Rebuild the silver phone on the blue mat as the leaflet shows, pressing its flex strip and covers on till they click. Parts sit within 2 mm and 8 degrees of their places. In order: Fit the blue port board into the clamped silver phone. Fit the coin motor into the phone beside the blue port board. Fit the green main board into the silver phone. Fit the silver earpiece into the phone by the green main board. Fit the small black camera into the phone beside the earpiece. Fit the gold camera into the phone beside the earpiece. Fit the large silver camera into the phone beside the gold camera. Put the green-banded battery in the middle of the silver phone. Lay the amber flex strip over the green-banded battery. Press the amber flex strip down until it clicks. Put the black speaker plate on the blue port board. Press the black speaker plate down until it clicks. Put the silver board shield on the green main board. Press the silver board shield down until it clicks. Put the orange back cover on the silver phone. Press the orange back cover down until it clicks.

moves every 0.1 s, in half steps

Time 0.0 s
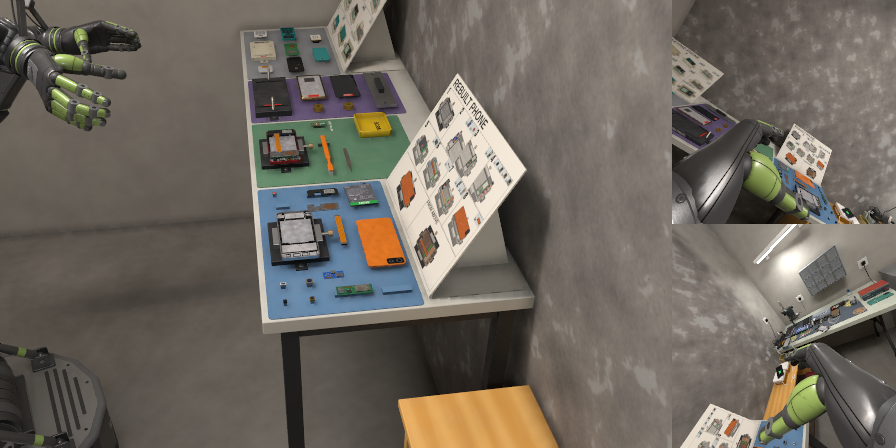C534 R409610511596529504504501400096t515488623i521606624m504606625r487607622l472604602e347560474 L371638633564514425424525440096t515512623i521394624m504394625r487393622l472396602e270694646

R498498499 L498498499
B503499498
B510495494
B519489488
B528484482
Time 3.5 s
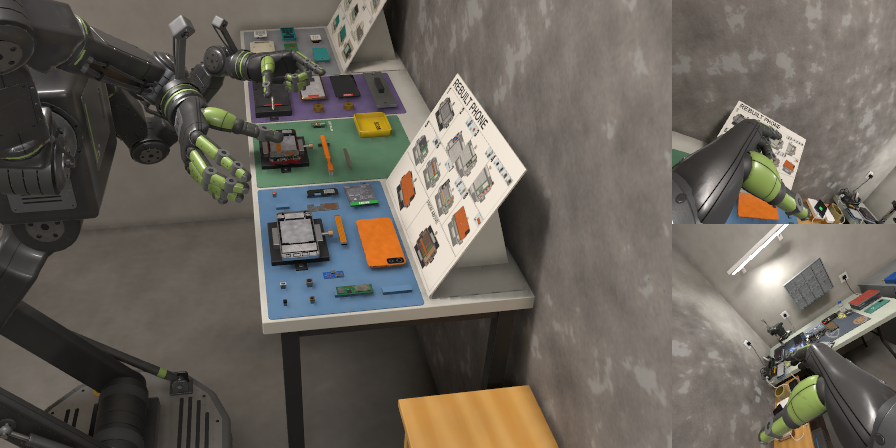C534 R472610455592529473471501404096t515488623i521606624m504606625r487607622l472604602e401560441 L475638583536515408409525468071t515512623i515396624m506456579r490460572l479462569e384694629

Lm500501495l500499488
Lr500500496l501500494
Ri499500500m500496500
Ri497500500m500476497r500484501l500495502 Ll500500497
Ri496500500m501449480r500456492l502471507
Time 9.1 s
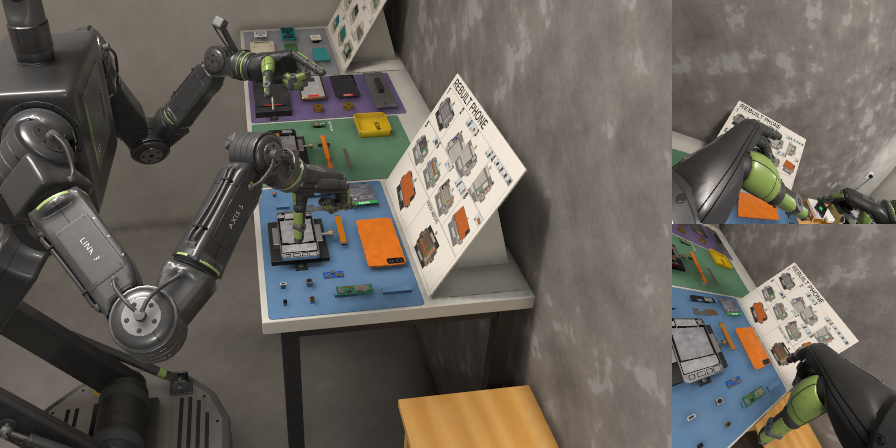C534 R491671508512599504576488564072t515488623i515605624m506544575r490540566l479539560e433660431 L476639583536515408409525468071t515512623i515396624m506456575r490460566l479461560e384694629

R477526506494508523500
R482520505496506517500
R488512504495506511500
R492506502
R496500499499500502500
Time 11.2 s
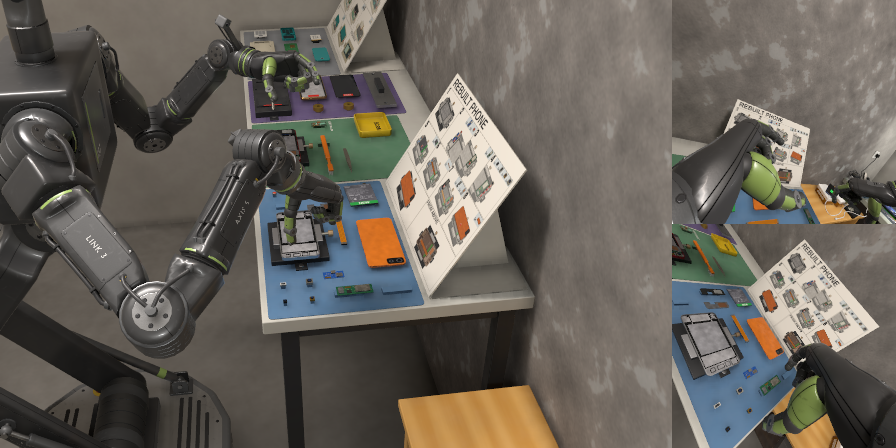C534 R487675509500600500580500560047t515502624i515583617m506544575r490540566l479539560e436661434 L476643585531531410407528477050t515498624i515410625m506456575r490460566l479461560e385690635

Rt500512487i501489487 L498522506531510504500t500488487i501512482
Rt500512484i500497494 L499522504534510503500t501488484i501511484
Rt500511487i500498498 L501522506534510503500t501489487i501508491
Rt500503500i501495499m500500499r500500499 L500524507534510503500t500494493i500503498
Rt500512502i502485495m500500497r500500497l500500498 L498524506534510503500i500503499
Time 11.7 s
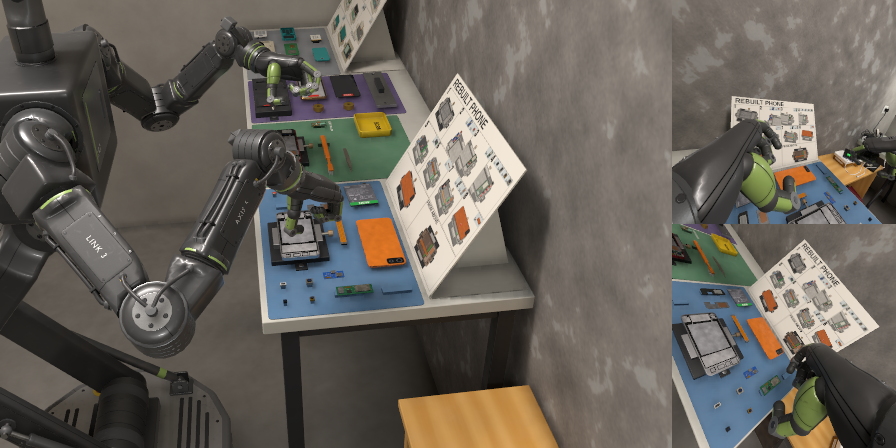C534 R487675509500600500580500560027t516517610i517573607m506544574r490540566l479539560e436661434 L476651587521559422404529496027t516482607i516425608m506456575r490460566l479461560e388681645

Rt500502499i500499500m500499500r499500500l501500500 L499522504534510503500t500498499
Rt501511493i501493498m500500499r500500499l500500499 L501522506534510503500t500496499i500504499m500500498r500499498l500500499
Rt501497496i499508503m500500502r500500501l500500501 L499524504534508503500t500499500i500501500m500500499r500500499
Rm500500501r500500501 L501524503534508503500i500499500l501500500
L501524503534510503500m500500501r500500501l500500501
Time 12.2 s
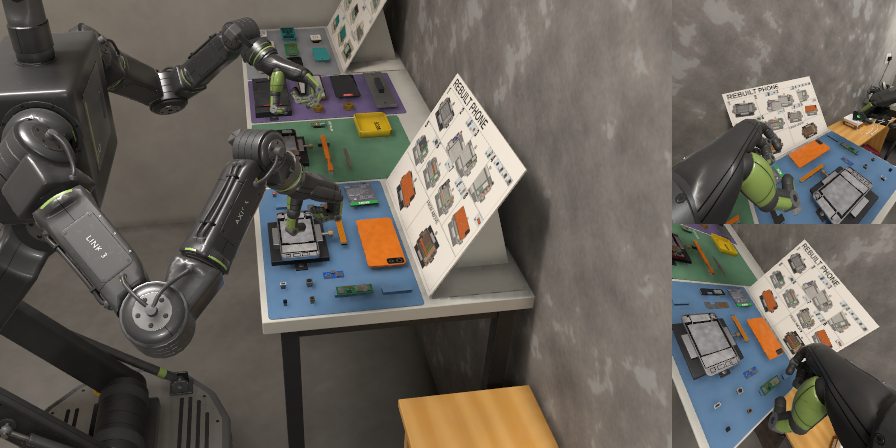C534 R486675509500600500580500560022t517521607i517573608m506543574r490540566l478539559e436661434 L476659589513581443404524513024t516480606i517426607m506456574r491460565l479461559e393673650

L499524504534510503500
L499524504534510503500
L499524504534510503500
L499526502533510505500
L499526502533510505500
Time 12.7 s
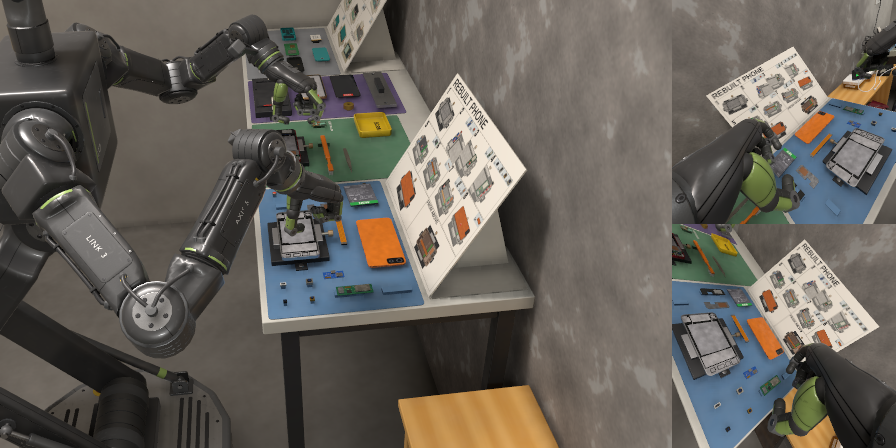C534 R486675509500600500580500560024t517519607i517575608m506543575r490540566l478539559e436661434 L476668591504596471405513529025t516481606i516425607m506456574r490460566l478461560e400667652

L499526502534510503500
L499526502532510502500
L499522502528508502500
L499516502522506503500
L497510501513504502500
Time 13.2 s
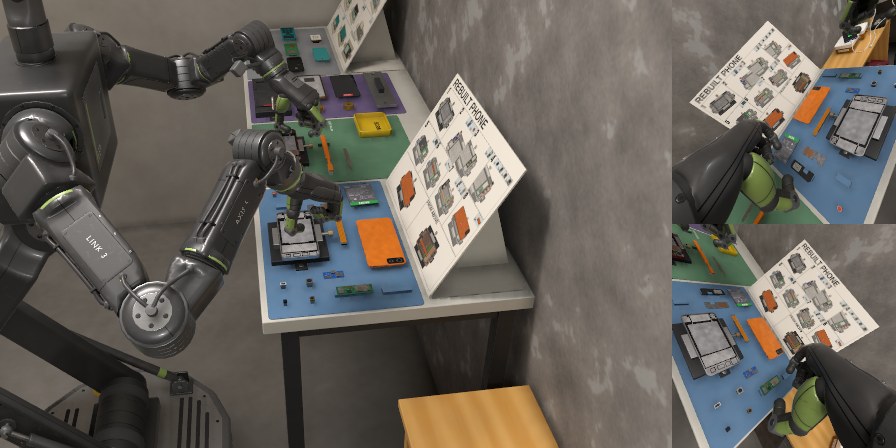C534 R487675509500600500580500560024t517519607i517575608m506543575r490540566l478539559e436661434 L476674593500600496408501538025t516481606i516425607m506456574r490460566l478461560e406664650

L498506499507502500500
L498502499504502501500
L497500501503500499500
L497498501503500499500
hold
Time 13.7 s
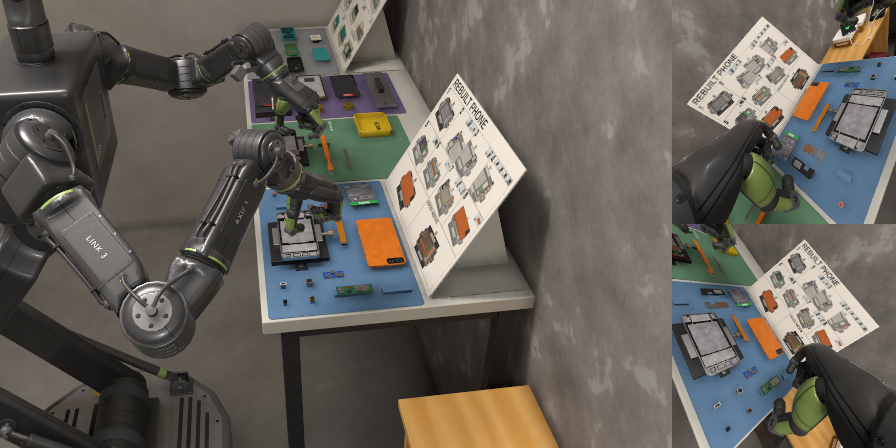C534 R486675509500600500580500560024t517519607i517575608m506543575r490540566l478539559e436661434 L476675593500600500408500539025t516481606i516425607m506456574r490460566l478461560e407663650

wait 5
L496496499
hold
hold
hold
R504498505502510501500t499499500i499501500
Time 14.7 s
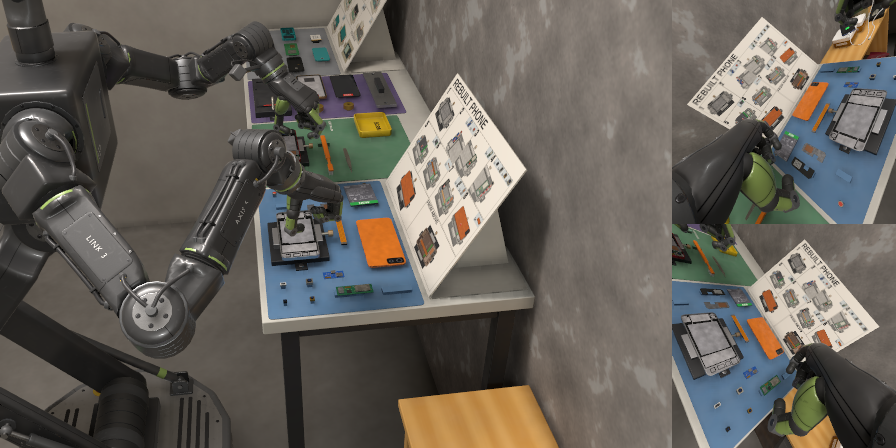C534 R487675509500600500580500560024t517519607i517575608m506543575r490540566l478539559e436661434 L476675593500600500408500539025t516481606i516425607m506456574r490460566l478461560e407663650

R509496511502518501500
R517496518500526500500i500501500
R519496522500534500500
R521496523501538498500
R519502522501536498500
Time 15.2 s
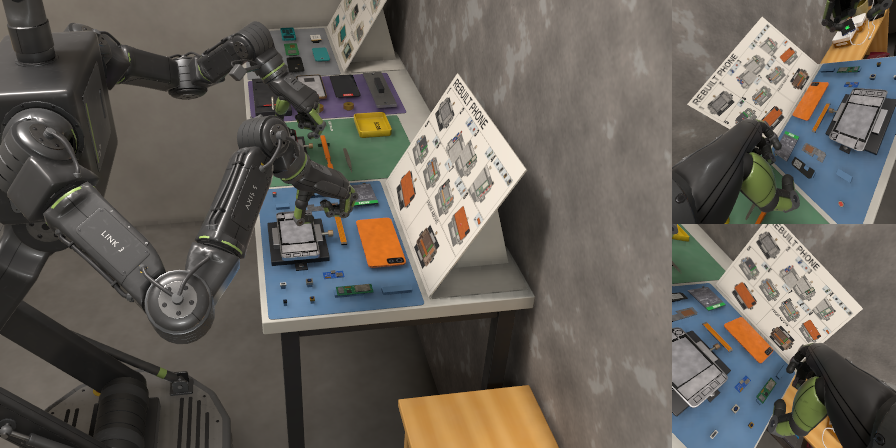C534 R492675515500600501594500534026t516519607i516576608m506543575r490540566l478539559e441662442 L476675593500600500408500539025t516481606i516425607m506456574r490460566l478461560e407663650

R518522519500530500500 L498498499
R516546516500524500500
R509574511498516499500
R504594505498508499500
R501600503500504500500
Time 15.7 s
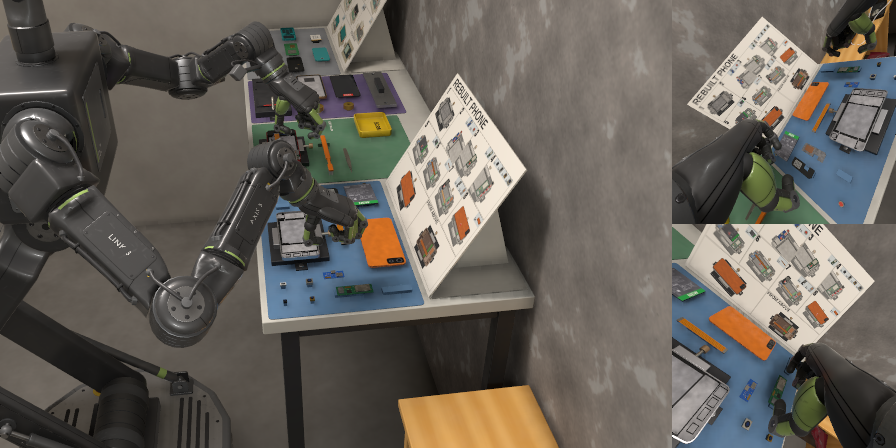C534 R495693518500600500598500518026t516519607i516576608m506543575r490540566l478539559e440670448 L476675593500600500408500539025t516481606i516425607m506456574r490460566l478461560e407663650

R500594500501504498500e470532494
R499572502501504498500e478522497
R500550500
R499526502500502500500
R497508501
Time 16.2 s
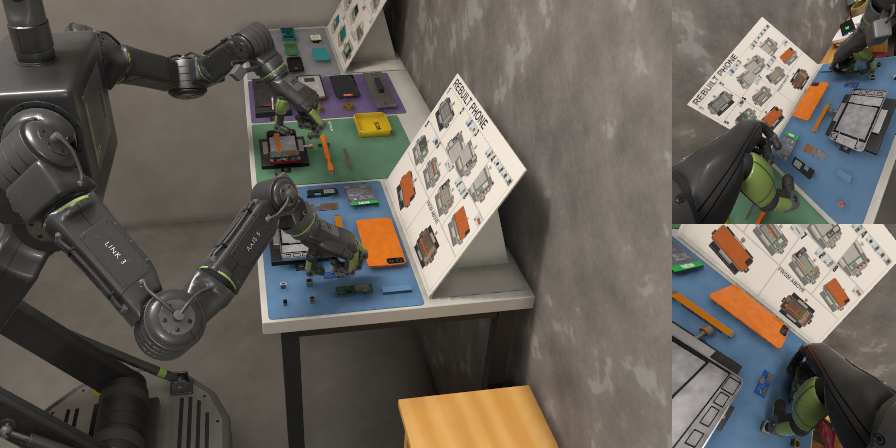C534 R496708519500600500599500515026t516519607i516576608m506543575r490540566l478539559e435676448 L476675593500600500408500539025t516481606i516425607m506456574r490460566l478461560e407663650

R498500499
hold
hold
R498498499
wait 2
R496508517500498500500
R493516532
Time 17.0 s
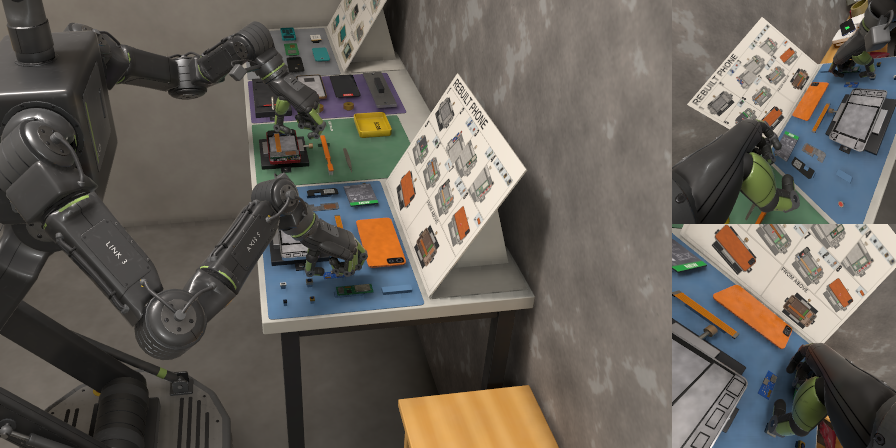C534 R495710521500600500599500516026t516519607i516576608m506543575r490540566l478539559e435677449 L476675593500600500408500539025t516481606i516425607m506456574r490460566l478461560e407663650

R493518529
R495518518
R497516508499500497500
R498514503
R498510499500498500500
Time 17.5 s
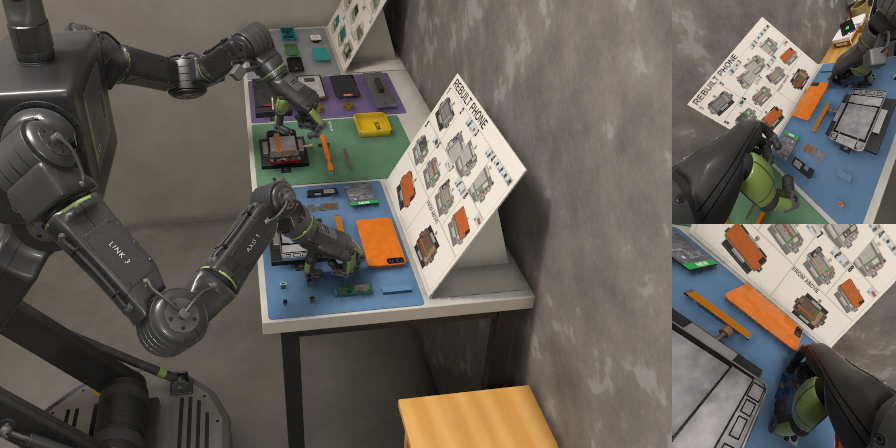C534 R495714525501600500599499516026t515519606i516575608m506543575r490540566l478539559e434679453 L476675593500600500408500539025t516481606i516425607m506456574r490460566l478461560e407663650

hold
Rt501505500i500495500
hold
hold
R497508498i500495500
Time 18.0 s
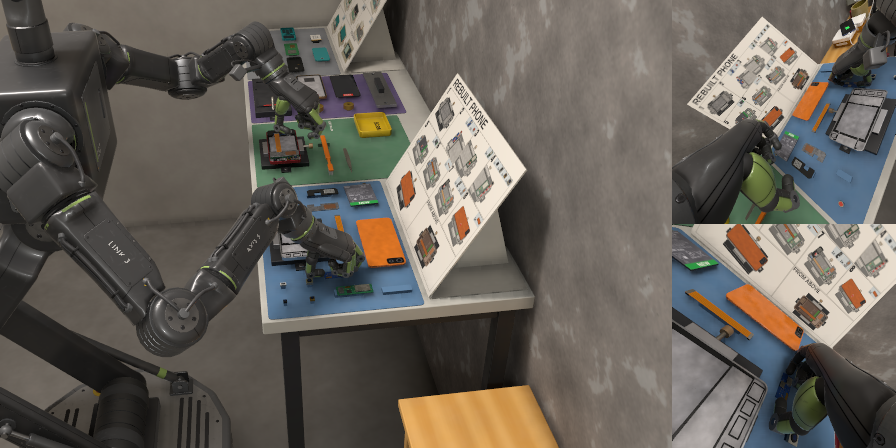C534 R495714525501600500599499516021t516521606i517572607m506543575r490540566l478539559e434679453 L476675593500600500408500539025t516481606i516425607m506456574r490460566l478461560e407663650

Rt500498500i500499500
Rt501501500i501497500m500500498r500501498l501500499
Rt501502500i501497499m500500497r500500497l501500497
Rm500500497
R497508498t500503500i500496500m500500497r500500497
Rm500500497r500500497l500500498
hold
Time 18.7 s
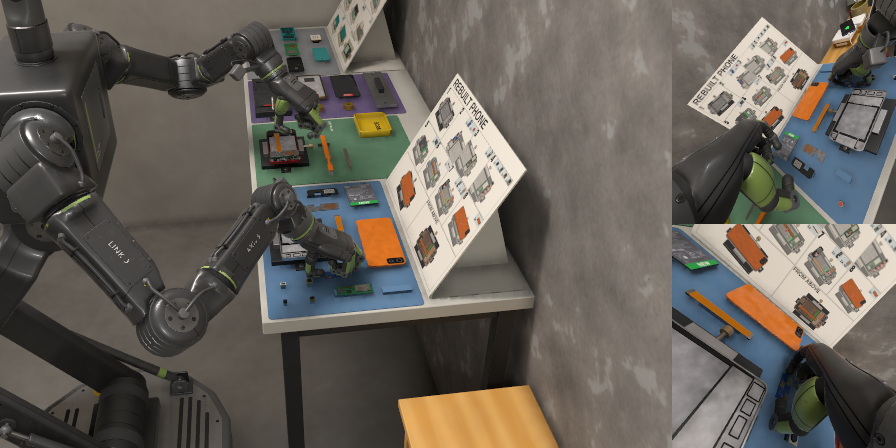C534 R495714525501600500599499516021t516521606i517572607m506543570r490540562l479539556e434679453 L476675593500600500408500539025t516481606i516425607m506456574r490460566l478461560e407663650

Rm500500497r500500497l500501498
hold
R497504498t501503499i501495499m500500497r500501498l501501498
R497494498
R496478502m500501498r500501498l500501498
R494460508
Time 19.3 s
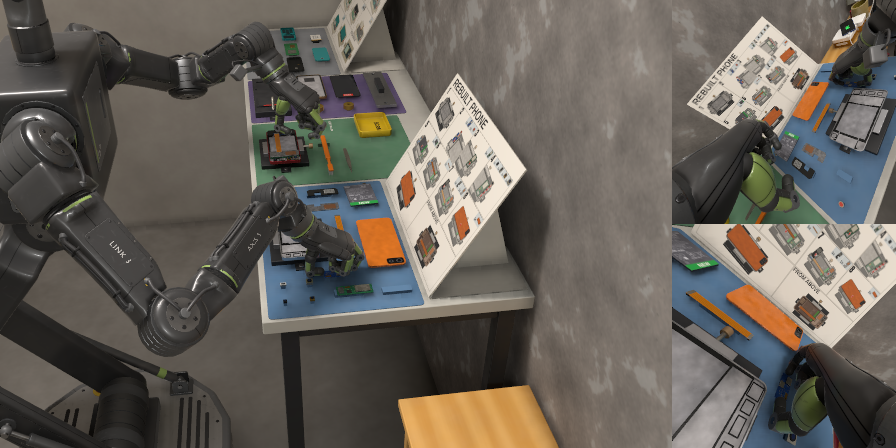C534 R495713525500600500599500516021t517521606i517571608m506544566r490541559l479541553e435679453 L476675593500600500408500539025t516481606i516425607m506456574r490460566l478461560e407663650

R487444520
R479430534500502500500m500500499r500502499
R473436554e534488547
R467464572e528496562
R460486582e519506573
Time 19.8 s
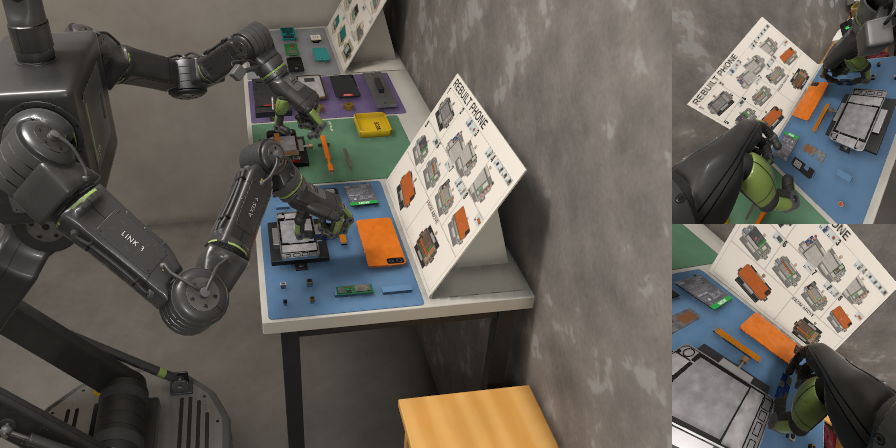C534 R489698537501600500599499516021t517521606i517572608m506544564r490543557l478541552e442676464 L476675593500600500408500539025t516481606i516425607m506456574r490460566l478461560e407663650

R458494585500502500500e511508577
R458498585e506508581
R457498587e503506582
R458506580e498504575
R464516572502502501500e492506567
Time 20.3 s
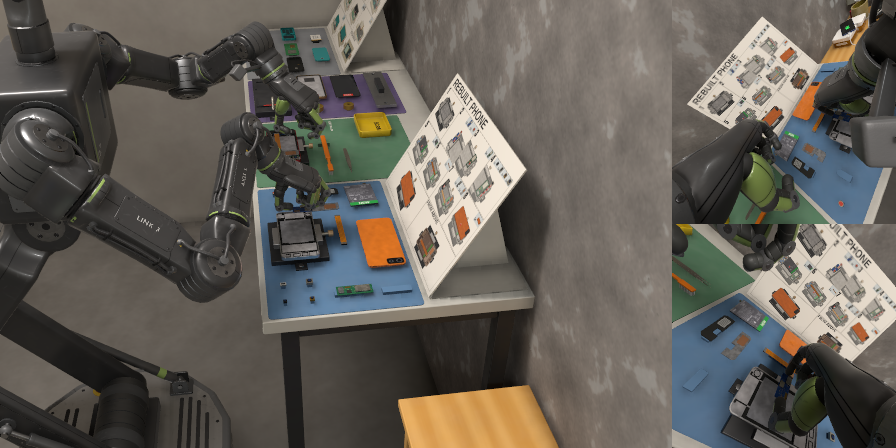C534 R477698561501600500599499515021t517521606i517572608m506544564r490543557l478541552e443678485 L476675594500600500408500539025t516481606i516425607m506456574r490460566l478461560e407663650

R472528553
R485538526500500500500
R496532507
R498516499
R497504498
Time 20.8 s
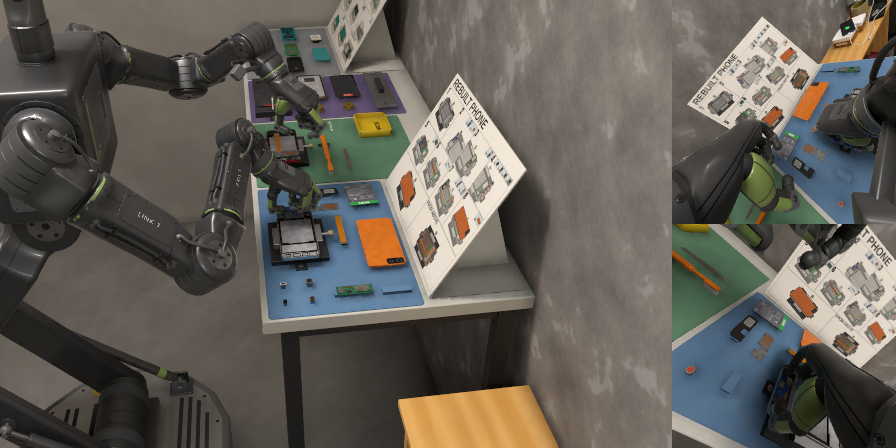C534 R474706568501600500599499514021t517521606i517572608m506544564r490543557l478541552e440681491 L476675593500600500408500539025t516481606i516425607m506456574r490460566l478461560e407663650

L498498499
R498498499
hold
R499498497
hold
Rt499503499
hold
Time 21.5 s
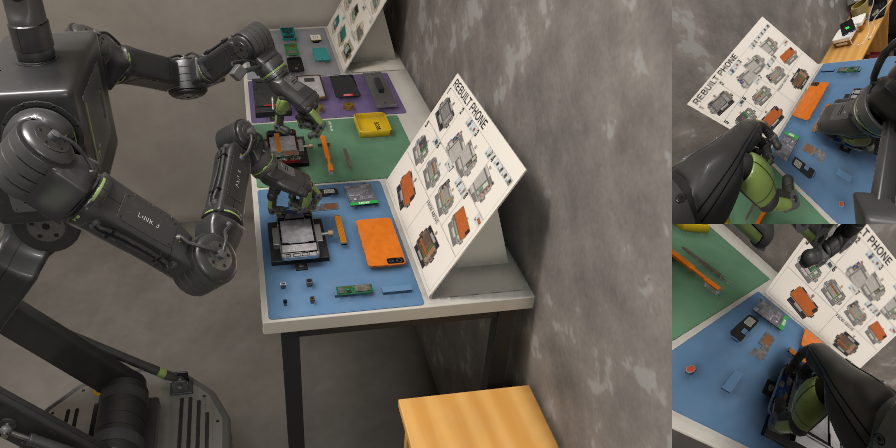C534 R473706568501600500599499514021t517521606i517572608m506544564r490543557l478541552e440681491 L476675593500600500408500539025t516481606i516425607m506456574r490460566l478461560e407663650

hold
R498498496
hold
hold
hold
R499500497
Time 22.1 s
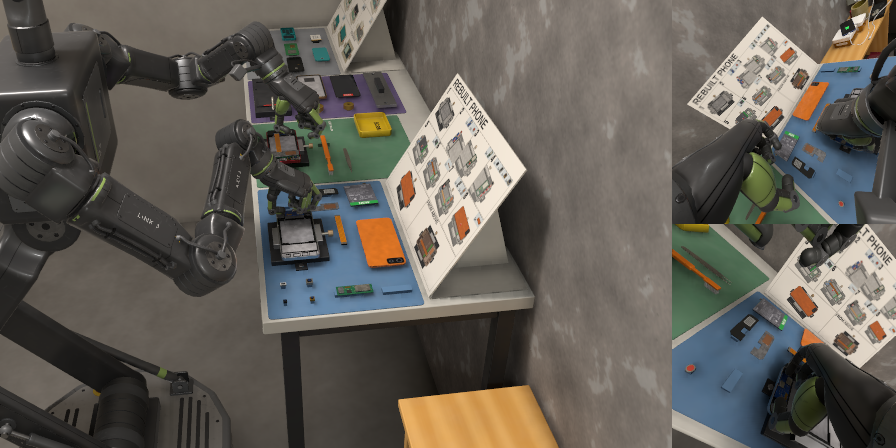C534 R473706568501600500599499514021t516521607i517572608m506544564r490543557l478541552e440681491 L476675593500600500408500539025t516481606i516425607m506456574r490460566l478461560e407663650

R499502497
R497502498
R497502498t499502499i500496498
Rt500501500i500499500
Rt500499500i500501500
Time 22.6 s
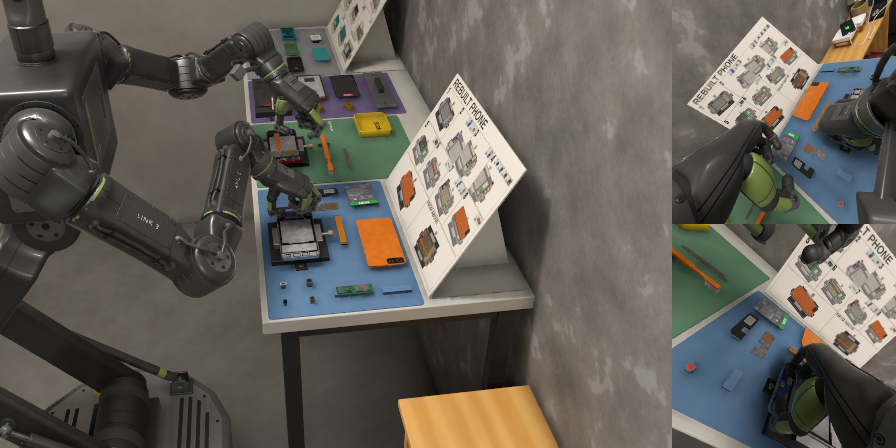C534 R473707568501600500599499514021t516521607i517572607m506544564r490543557l478541552e440682491 L476675593500600500408500539025t516481606i516425607m506456574r490460566l478461560e407663650

Rt500498500i500502501
hold
hold
R501500498
R510496492i500502501
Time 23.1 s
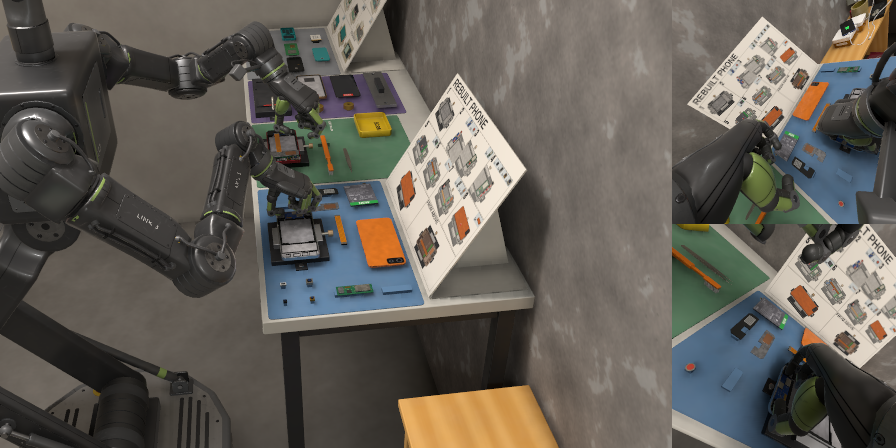C534 R473707568501600500599499514023t516519607i517572607m506544564r490543557l478541552e440682491 L476675593500600500408500539025t516481606i516425607m506456574r490460566l478461560e407663650

R519490486i500503501
R514490490m500499503r500499502l500499502
R505494496m500500506r500500504
Rm500499507l501497503
Rt501504500i500494500m500500507r500498507l501498506
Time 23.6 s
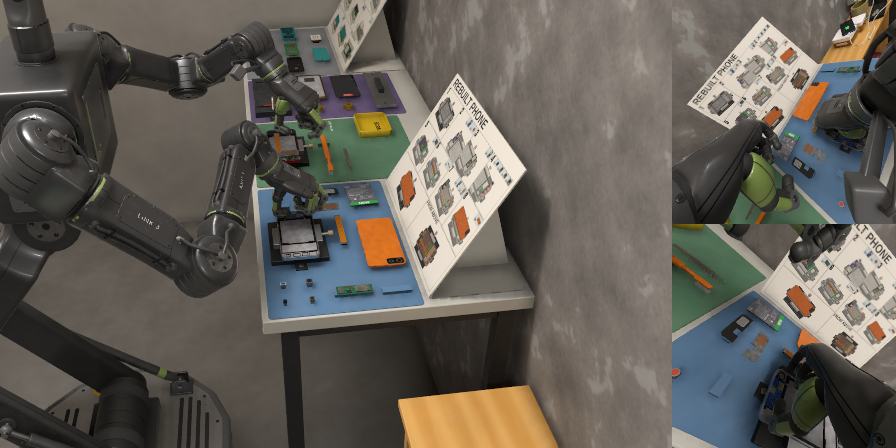C534 R476706566501600500599499514024t516520607i517575608m506543571r490542561l479539555e441681489 L476675593500600500408500539025t516481606i516425607m506456574r490460566l478461560e407663650

hold
hold
Ri500494500l500501501
Rt500502500i501494500
Rt500502500
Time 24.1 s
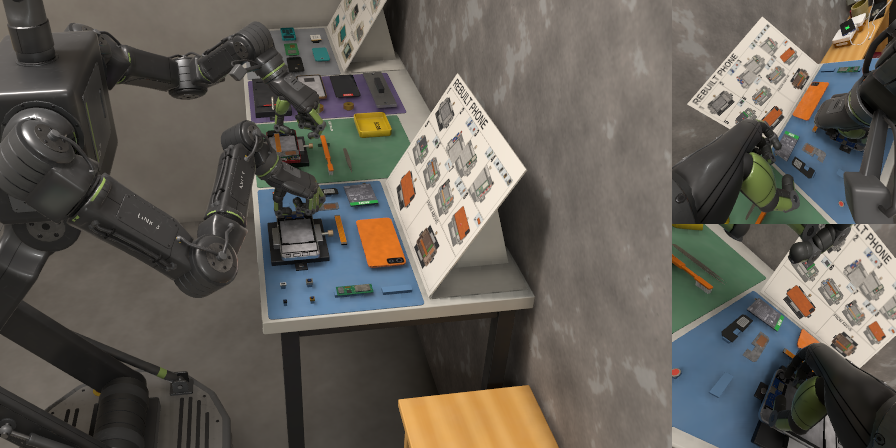C534 R476706566501600500599499514015t517524607i518565608m506543574r491540566l479539559e441681489 L476675593500600500408500539025t516481606i516425607m506456574r490460566l478461560e407663650

Rt500503500i501494500
Rt500504500i500494500
Rt500504500i500494500
Rt500504500i500494500
Rt501504500i501494500
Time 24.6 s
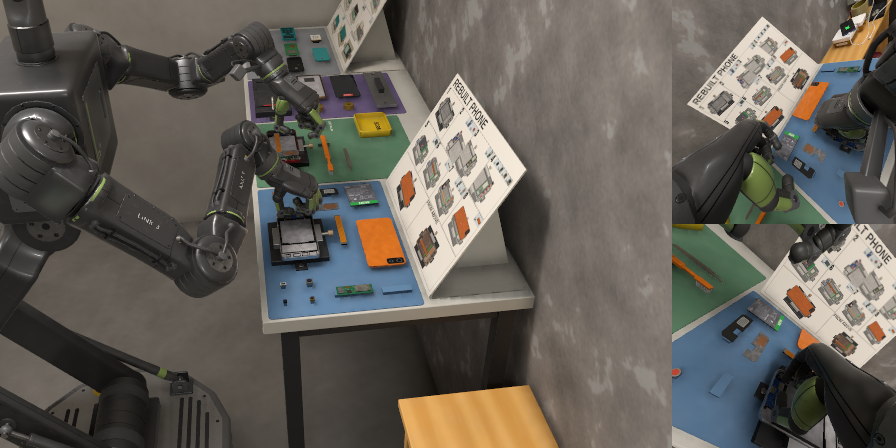C534 R476706566501600500599499514005t517530607i518557609m506543574r491540566l479539559e441681489 L476675593500600500408500539025t516481606i516425607m506456574r490460566l478461560e407663650

Rt501504499i501494499
Rt500504500i501495499
Rt500504500
Rt500504500
Rt500504500
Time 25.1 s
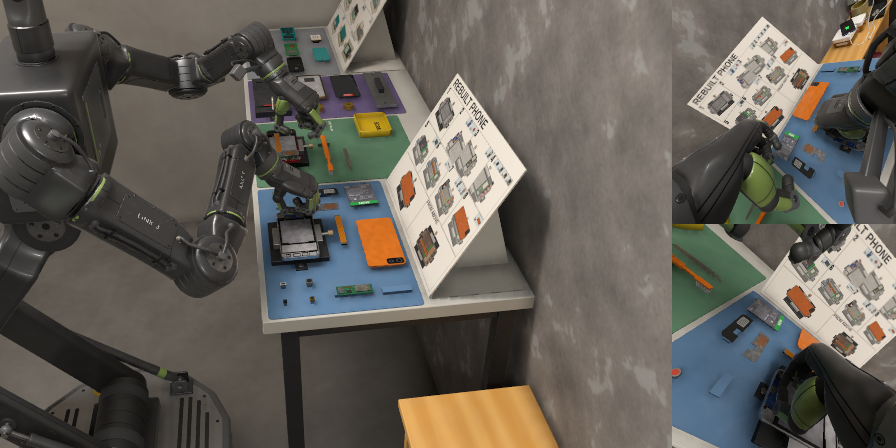C534 R476706566501600500599499514000t518536607i519551608m506543574r491540566l479539559e441681489 L476675593500600500408500539025t516481606i516425607m506456574r490460566l478461560e407663650

Rt500504500
R498500499t500505500
R498504499t500505500
R496504499t500502500
R497500501t500502498i500497498m500500499r500500499l500500499
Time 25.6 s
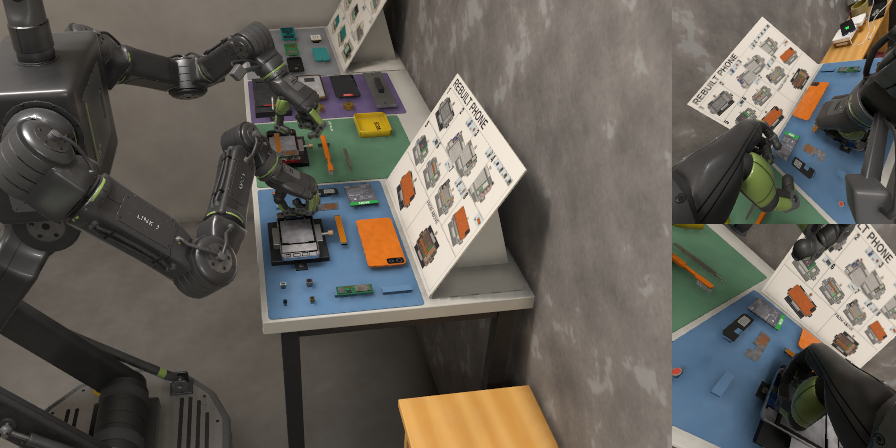C534 R476707567501600500599499514000t518540607i519552608m506543574r491540566l479539559e440681490 L476675593500600500408500539025t516481606i516425607m506456574r490460566l478461560e407663650

R498500499t500503498i500496498m500500497r500500498l500500498
R502500497t501504497i501495497r500500497l500500497
R500498493m500500497r500500497
R497498493m500500497r500500497l501501498
R495500497m500500497r500500497l501501498
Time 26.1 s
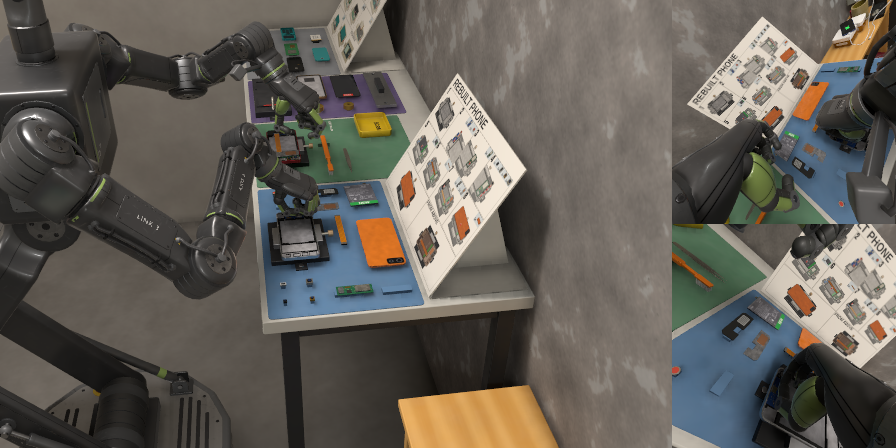C534 R476707566501600500599499514000t518540606i520551607m506544569r491540562l479540556e440681489 L476675593500600500408500539025t516481606i516425607m506456574r490460566l478461560e407663650

R494500498t500503498m500500497r500500497l501501498
R496500502m500500497l500500498
R501500503m500500497r499501498l500500498
R503500499
R502500497m500501498l500501499
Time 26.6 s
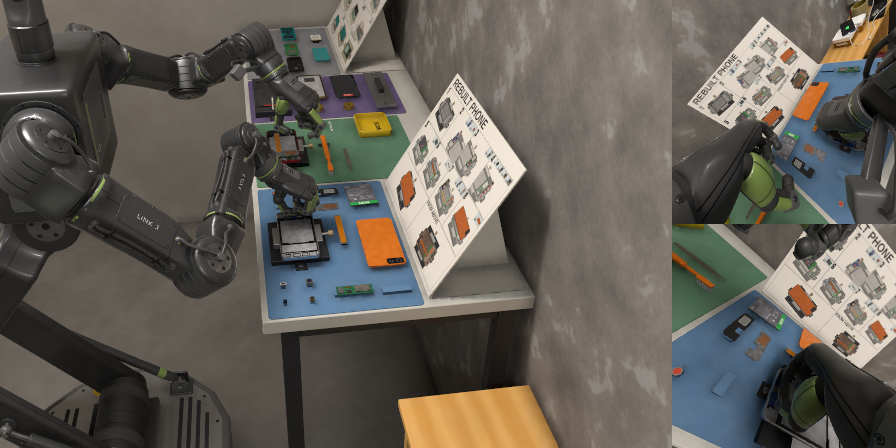C534 R476707567501600500599499514000t517540606i520550607m506544565r490541559l479540553e440681490 L476675594500600500408500539025t516481606i516425607m506456574r490460566l478461560e407663650

R500500493r500501499l500501499
R498500492
R498500496r500501499
R497500501r500501499
hold
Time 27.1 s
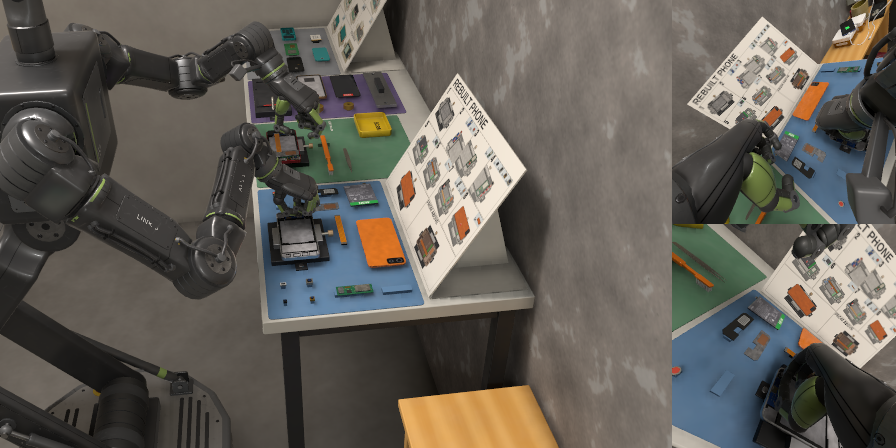C534 R476707566501600500599499514000t517540606i520550607m506545564r490542557l478541552e440681489 L476675593500600500408500539025t516481606i516425607m506456574r490460566l478461560e407663650

hold
hold
R498494499 L492496502500494500500t501489500i501511501
R498484496i500497499 L482496505500486500500
R500464493501498498500t500498500i499504500m500500502r500500502l501500501 L473496511500476500500i501512500
R501446488501496498500t500488502i498515501m500501504l501499504e519478496 L468494512500470500500t501494500
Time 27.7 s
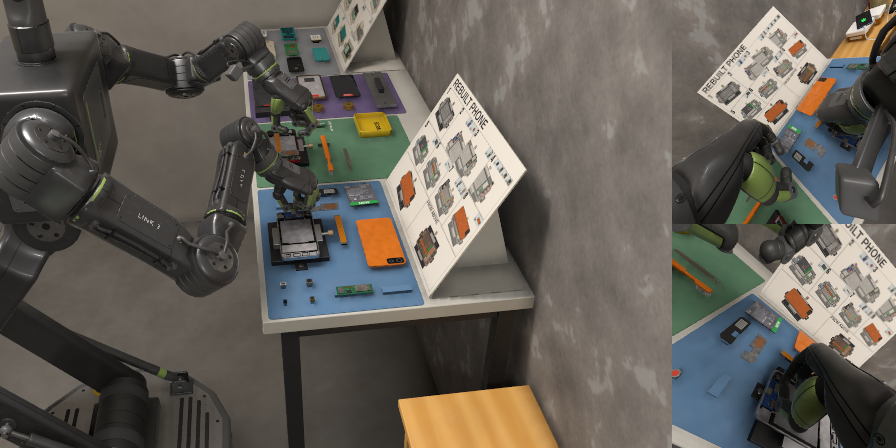C534 R476702566501600500599499515000t517539606i519552607m506545565r490542558l479541553e441680489 L472674596500600500403500526009t517470606i518437608m506456574r490460566l478461560e405663651

R502424482500496500500t499482500i497523500m500499505r500500505l501498506e531464494 L465494513500468500500i501505500
R503404478500496500500t499484501r500499504e548442489 L465496513500468500500t500496500
R504396476500494500500t499489501m500500505l500499504e559418479 L468500512500468500500t500500498i501508497m500500499r500500499l501500499
R504400469500492500500t500495500m500500505r500500502e558406467 L471508512500470500500t500502500i500501500m500501500r499500500
R512426443499486502500i500501500r500500502e544416431 L473530511501476498500t501497498i501505497m500500499r500500499
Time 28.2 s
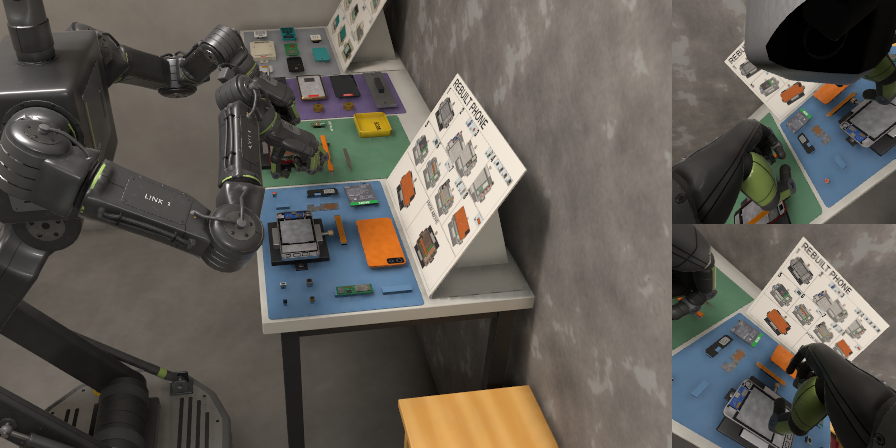C534 R478677559502600500598498521024t517520607i516574607m506544573r490541563l479539559e454663484 L463676600501600499400501497003t517468606i519443607m506457574r490460566l479461559e400664653

R515458416499478502500t500499499e517450398 L476556511502484501500t502487494i502510494m500500497r500500497l500500498
R518482401502474501500r500500502e489484382 L482576505502490501500t500498501i500498501m500500501r500500501l500500501
R521500396502474501500r500499501e470500379 L490586501500494500500t499502502r500500501l500500501
R522508395500474500500r500499501e459498381 L493586500500494500500m500500502
R521506396500474500500e449502392 L493580503i499497501
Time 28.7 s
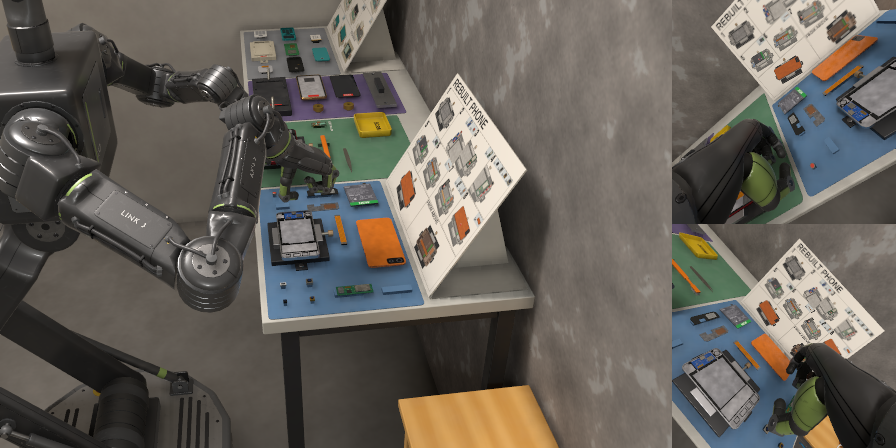C534 R484675532501600500590499544024t516519607i517574607m506544574r490540565l479539559e451656453 L460698601500600500401500488001t517465606i519441608m506457574r490460566l479461560e388670654

R520506398500474500500e443502405 L494562501501498498500
R519506402498474499500e443490412 L496542502501498498500
R517504420498478499500 L497522501
R514502440500486500500 L498508499
R507502464500492500500
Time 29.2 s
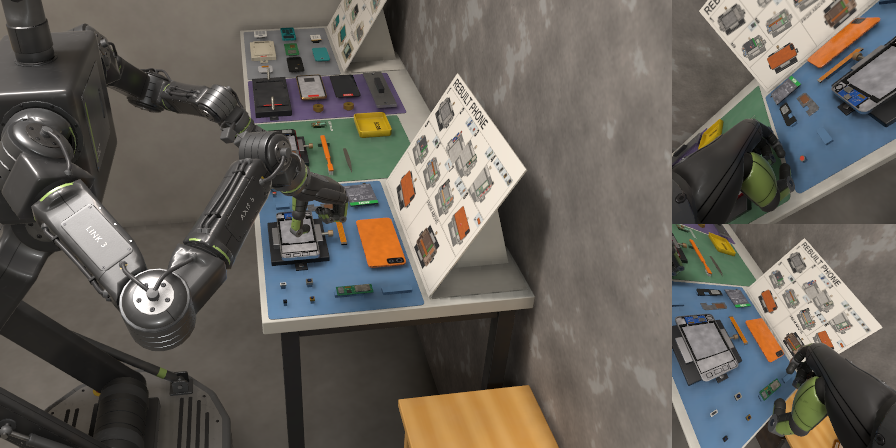C534 R489677510500600500580500560024t516519607i517574607m506544574r490540566l479539559e437654431 L459706601501600500401501487002t517465606i518441608m506457574r490460566l479461560e383673653

R501500484499496502500
hold
R498498499
hold
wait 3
R499498502
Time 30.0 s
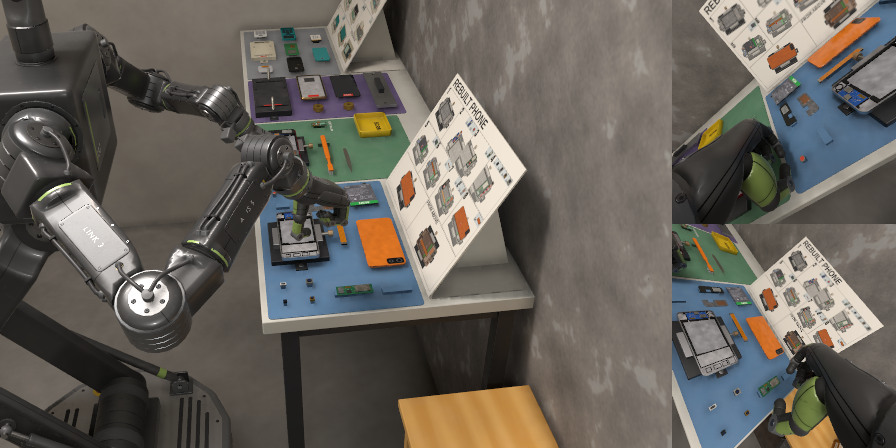C534 R489677509500600500579500561024t516519607i517574607m506544574r490540566l479539559e436653430 L459706601501600500401501487002t517465606i518441608m506457574r490460566l479461560e383673653

hold
hold
hold
L501506488500498500500
R497498501 L502514475
L503516473
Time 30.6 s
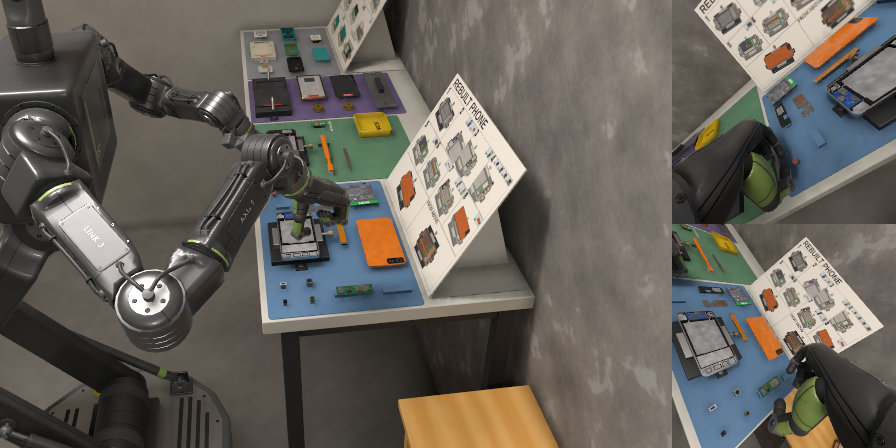C534 R489677509500600500579500561024t516519607i517574607m506544574r490540566l479539559e436654430 L460709598501600500401501486002t517465606i518441608m506457574r490460566l479461560e384675651

L502514479
L498512489
L498512496
L498508499
hold
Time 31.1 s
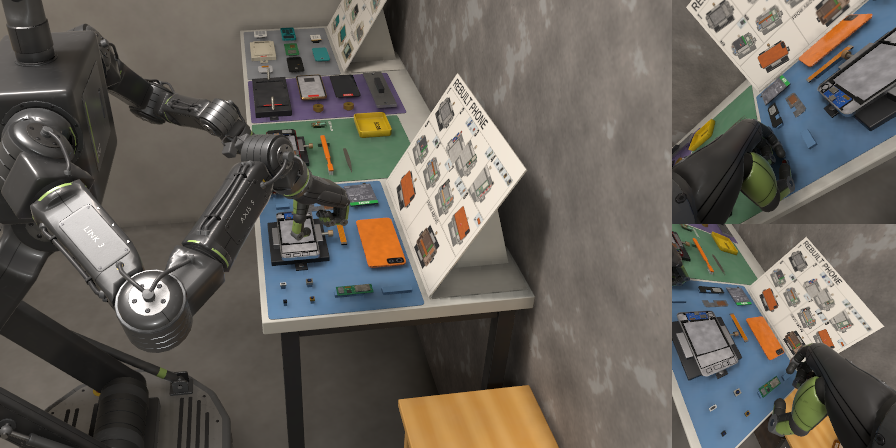C534 R489677509500600500579500561024t516519607i517574607m506544574r490540566l479539559e436654430 L460712596501600500401501486002t517465606i518441608m506457574r490460566l479461560e385678648

L499500502
Lt500495500i500505500
hold
Lt500495500
Lt500500499i500501499
